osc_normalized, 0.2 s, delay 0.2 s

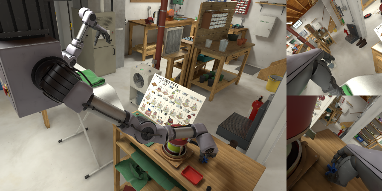R 626 -511 9, 1 0 -100, 99 11 1, 25, tips 15 26 124, 23 71 125, 5 60 125, -11 40 59, -27 37 54. L 593 425 416, 0 0 -100, -100 0 0, 96, tips 15 12 123, 26 -105 124, 5 -106 125, -16 -106 122, -40 -102 103. Base. Camera -148 -771 805, 61 60 -51, 73 -68 7

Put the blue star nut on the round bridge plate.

[0.003, -0.003, 0.233, 0.000, 0.000, 0.000, 0.82, -0.007, 0.008, -0.005, -0.001, -0.011, 0.000, 0.000, 0.000, 0.000, -0.001, 0.005, -0.010, -0.001, 0.005, -0.010, 0.000, 0.000, 0.000, 0.000, 0.000, 0.000, -1.00, 0.000, 0.000, 0.000, 0.000, 0.000, 0.000, 0.000, 0.000, 0.000, 0.000, 0.000, 0.000, 0.000, 0.000, 0.000, 0.000, 0.000, 0.000]
